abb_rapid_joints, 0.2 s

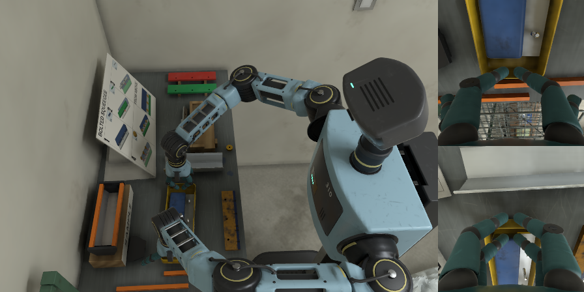R joints 68 47 -88 88 -105 76 45, 498 -244 43, 0 0 -100, -100 4 0, 7, tips 19 -11 131, 19 12 131, -19 11 131, -19 -12 131. L joints 92 4 -124 68 -77 63 -122, 509 36 49, 0 8 -100, -100 5 0, 6, tips 19 11 131, 19 -11 131, -19 -92 115, -19 92 115. Torso joints 788. Base. Camera 399 421 1125, -3 -61 -80, -100 4 1
T_ROB_R: MoveAbsJ [67.8,47.5,-87.8,88.3,-105.0,75.7,44.8], vmax, fine, tool0;
T_ROB_R: g_MoveTo 6.7;
T_ROB_R: Set_thumb [18.8,-11.4,131.3];
T_ROB_R: Set_index [18.6,11.6,131.0];
T_ROB_R: Set_middle [-18.6,11.5,131.2];
T_ROB_R: Set_ring [-18.6,-11.6,131.0];
T_ROB_L: MoveAbsJ [91.9,4.3,-124.4,68.3,-76.7,63.0,-122.5], vmax, fine, tool0;
T_ROB_L: g_MoveTo 6.0;
T_ROB_L: Set_thumb [18.6,11.2,131.4];
T_ROB_L: Set_index [18.6,-11.0,131.3];
T_ROB_L: Set_middle [-18.6,-91.8,115.2];
T_ROB_L: Set_ring [-18.6,92.0,115.4];
Set_torso [787.6];
Set_base [0.0,0.0,0.0];

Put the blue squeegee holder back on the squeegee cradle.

T_ROB_R: MoveAbsJ [66.6,46.7,-88.3,86.9,-105.9,74.1,44.6], vmax, fine, tool0;
T_ROB_R: g_MoveTo 7.1;
T_ROB_R: Set_thumb [18.9,-11.6,131.3];
T_ROB_R: Set_index [18.6,11.9,131.1];
T_ROB_R: Set_middle [-18.6,11.9,131.3];
T_ROB_R: Set_ring [-18.6,-11.9,131.1];
T_ROB_L: MoveAbsJ [89.9,3.2,-125.1,66.1,-77.5,62.0,-122.7], vmax, fine, tool0;
T_ROB_L: g_MoveTo 5.7;
T_ROB_L: Set_index [18.6,-10.5,131.2];
T_ROB_L: Set_middle [-18.6,-91.6,115.5];
T_ROB_L: Set_ring [-18.6,92.1,115.6];
Set_base [-0.1,-0.1,0.0];
